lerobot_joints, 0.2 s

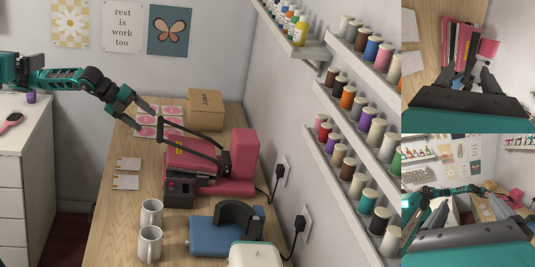R joints 60 28 -9 124 -73 79 -5, 334 -58 530, 5 98 -20, 100 -4 6, 94. L joints 14 56 -11 114 -150 62 127, 538 381 207, 80 9 -59, 58 8 81, 60. Torso joints 161. Camera 727 -907 869, -1 88 -47, 99 7 11
{"right_j1.pos": 59.9, "right_j2.pos": 28.3, "right_j3.pos": -9.2, "right_j4.pos": 123.8, "right_j5.pos": -73.5, "right_j6.pos": 78.8, "right_j7.pos": -4.6, "right_grip.pos": 100, "left_j1.pos": 13.6, "left_j2.pos": 55.6, "left_j3.pos": -10.5, "left_j4.pos": 114.2, "left_j5.pos": -149.7, "left_j6.pos": 62.4, "left_j7.pos": 127.0, "left_grip.pos": 64, "t1.pos": 161.3}

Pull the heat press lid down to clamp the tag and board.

{"right_j1.pos": 59.9, "right_j2.pos": 28.3, "right_j3.pos": -9.2, "right_j4.pos": 123.8, "right_j5.pos": -73.5, "right_j6.pos": 78.8, "right_j7.pos": -4.6, "right_grip.pos": 100, "left_j1.pos": 13.5, "left_j2.pos": 55.8, "left_j3.pos": -10.3, "left_j4.pos": 114.4, "left_j5.pos": -149.4, "left_j6.pos": 62.6, "left_j7.pos": 127.1, "left_grip.pos": 64, "t1.pos": 161.3}
